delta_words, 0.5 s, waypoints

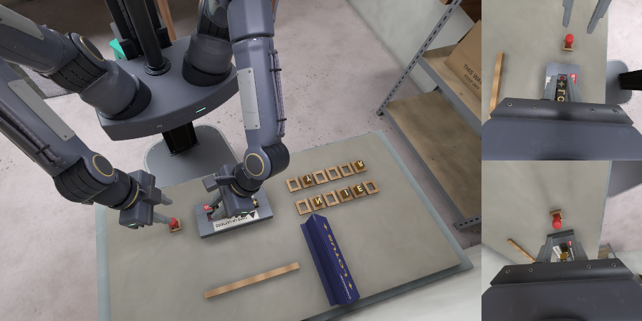R -181 610 198, 37 93 4, -10 0 99, 36. L -66 627 209, -51 85 -16, -29 0 96, 20. Base. Camera 723, 0 88 48, 100 0 0

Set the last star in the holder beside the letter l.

R left 16 down 2 cw 21 tipright 6 L left 3 down 10 away 2 tipaway 0 close 20 B500500500
